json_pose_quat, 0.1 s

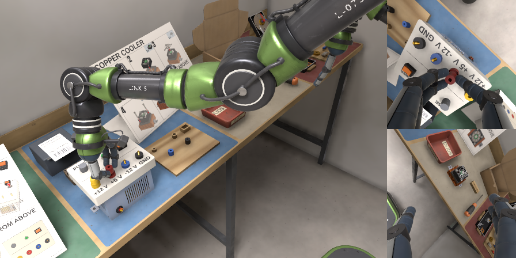R 491 -79 217, 57 14 -81, 80 -30 51, 126, tips 0 -75 146, 12 74 147, -12 74 147. L 534 617 148, 16 -16 -97, -69 68 -23, 11, tips 0 15 146, 12 -13 147, -12 -13 146. Base. Camera -64 722 703, 66 -41 -63, -57 -82 -7
{"right": {"position": [0.491, -0.079, 0.217], "rotation": [0.122, 0.755, 0.578, 0.284], "gripper": 0.126, "thumb": [0.000, -0.075, 0.146], "index": [0.012, 0.074, 0.147], "middle": [-0.012, 0.074, 0.147]}, "left": {"position": [0.534, 0.617, 0.148], "rotation": [0.045, -0.384, 0.916, -0.105], "gripper": 0.011, "thumb": [0.000, 0.015, 0.146], "index": [0.012, -0.013, 0.147], "middle": [-0.012, -0.013, 0.146]}, "base": [0.000, 0.000, 0.000]}

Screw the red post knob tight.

{"right": {"rotation": [0.122, 0.755, 0.579, 0.284]}, "left": {"position": [0.533, 0.615, 0.146], "rotation": [0.072, -0.632, 0.767, -0.088], "gripper": 0.019, "thumb": [0.000, 0.019, 0.145], "index": [0.012, -0.018, 0.147], "middle": [-0.012, -0.018, 0.146]}}
